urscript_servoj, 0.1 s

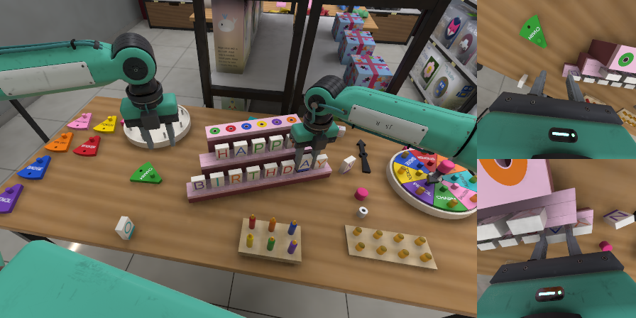R joints 86 18 -93 85 -94 86 -143, 622 -21 889, 0 -1 -100, 51 -86 1, 37. L joints 108 69 -104 122 96 -89 83, 470 336 987, 0 1 -100, 50 -87 -1, 42. Torso joints 597. Base. Camera 131 26 1386, 64 21 -74, 31 -95 0
servoj([1.5015, 0.3095, -1.6207, 1.4789, -1.6374, 1.4968, -2.4976]) # right
rq_move(170) # right
servoj([1.8814, 1.1996, -1.8122, 2.1377, 1.6809, -1.5618, 1.4453]) # left
rq_move(158) # left
set_torso([0.597])
set_base([0.000, 0.000, 0.0000])

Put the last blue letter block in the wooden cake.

servoj([1.4912, 0.3075, -1.6266, 1.4753, -1.6467, 1.4863, -2.4983]) # right
rq_move(191) # right
set_base([0.000, 0.000, -0.0002])
